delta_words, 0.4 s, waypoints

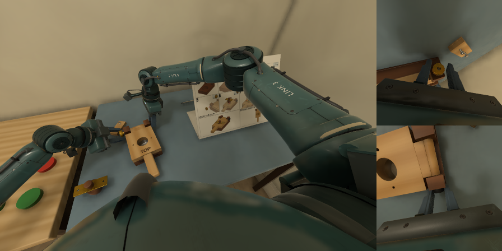R -166 420 400, -15 98 -12, -48 4 87, 25. L -296 424 328, 30 72 62, -43 -48 77, 35. Base. Head -18 48. Camera 465, 0 74 67, 100 0 0

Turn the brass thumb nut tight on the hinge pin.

R down 1 near 1 tipaway 12 tipleft 7 close 10 L right 1 up 2 away 1 tipnear 28 tipright 16 B500500500 E500500
